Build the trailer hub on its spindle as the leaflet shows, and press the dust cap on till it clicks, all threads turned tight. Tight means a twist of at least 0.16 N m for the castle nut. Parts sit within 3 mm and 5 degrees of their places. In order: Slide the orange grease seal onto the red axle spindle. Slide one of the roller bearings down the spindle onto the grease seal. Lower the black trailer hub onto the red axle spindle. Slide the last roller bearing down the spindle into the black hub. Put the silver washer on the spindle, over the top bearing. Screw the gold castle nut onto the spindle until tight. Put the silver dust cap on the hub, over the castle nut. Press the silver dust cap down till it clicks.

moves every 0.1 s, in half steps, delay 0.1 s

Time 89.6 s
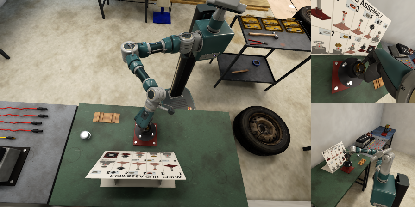C562 R502697315500600500436501423018t516523625i515567625m507545563r490543556l478541551e478654408

R500496502500522500500
hold
hold
R503498505t501511498i501491498
R507500511t500504499i500497499
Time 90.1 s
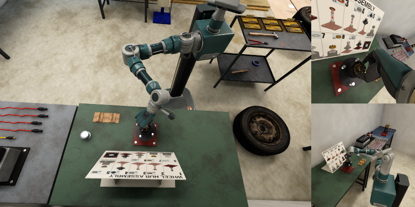C562 R502697315501600500427501432018t515523625i515567625m507545563r490543556l478541551e479654406

R508500515t500499500i500501500
R508500519500496500500t500497500
R504500526t500496500i501499499
R498500533500494500500t500496500i501498499
R502502536502494500500t500494500i501500499m500499502r500499501l500499501
